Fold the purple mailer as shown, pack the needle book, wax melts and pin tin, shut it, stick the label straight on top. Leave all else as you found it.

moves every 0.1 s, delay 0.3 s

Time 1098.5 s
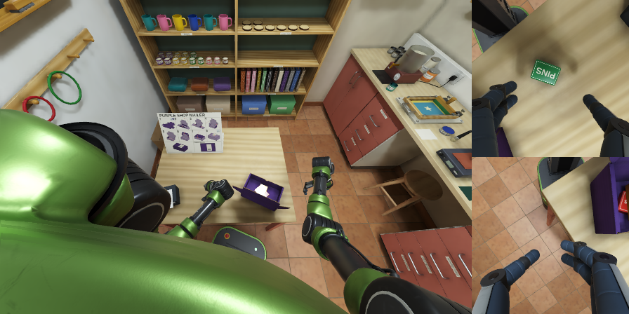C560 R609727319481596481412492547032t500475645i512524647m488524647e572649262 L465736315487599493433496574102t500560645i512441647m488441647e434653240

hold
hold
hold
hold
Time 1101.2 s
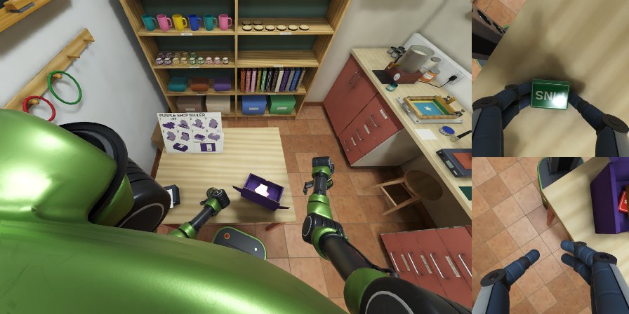C560 R609727319481596481412492547032t500475645i512524647m488524647e572649262 L464751311486599490445501584055t500536645i512463647m488463647e436654242

L499487499
hold
hold
hold
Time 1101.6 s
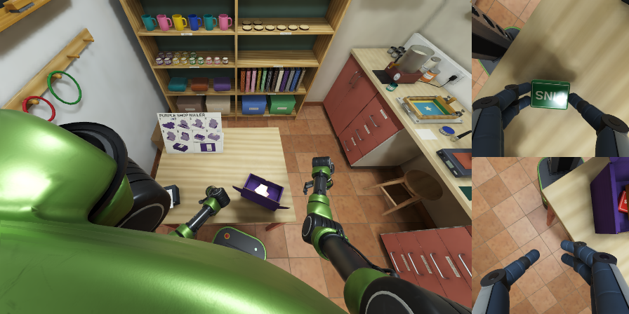C560 R609727319481596481412492547032t500475645i512524647m488524647e572649261 L464742311486599490445500584055t500536645i512463647m488463647e433653239

hold
hold
hold
L500500499
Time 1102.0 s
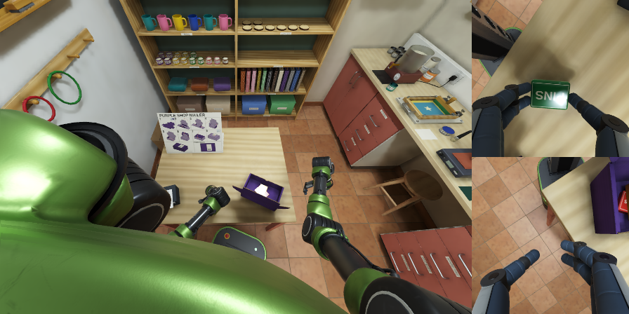C560 R609727319481596481412492547032t500475645i512524647m488524647e572649261 L464741311486598490445500584055t500536645i512463647m488463647e433653238

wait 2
L505496512502504501500
L512492526503509502500
L521486544505515503500
L529482558506519504500
L535479565506520504500
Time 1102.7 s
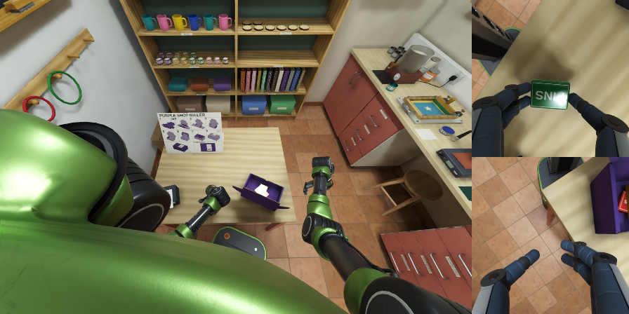C560 R609727319481596481412492547032t500475645i512524647m488524647e572649262 L465741313485598491447499585055t500536645i512463647m488463647e433653239

L541478567505519504500
L550478560504514503500
L559479550503507502500
L569482530501496499500
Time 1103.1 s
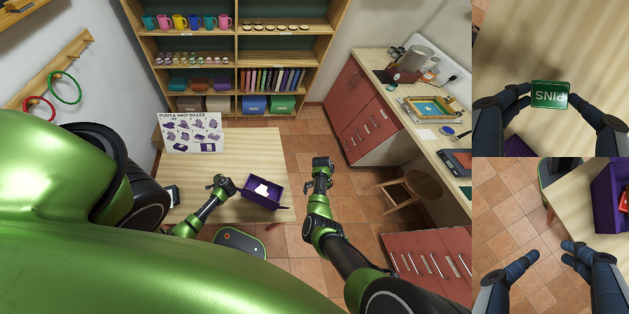C560 R609727319481596481412492547032t500475645i512524647m488524647e572649261 L475735334480598501467492594055t500536645i512463647m488463647e442657250

L576486510498486496500
L580490490497477494500
L580493477496472494500
L579495470496469495500
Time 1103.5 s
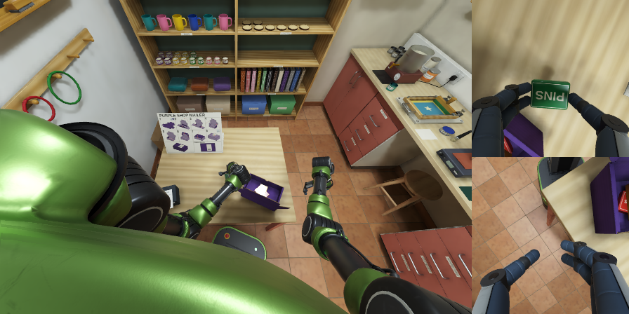C560 R608727319481596480412492547032t500475645i512524647m488524647e572649261 L493730346479598504470490595055t500536645i512463647m488463647e451659262

L577497467495468496500
L571499468496470498500
L562503471496474499500
L546515476497481500500
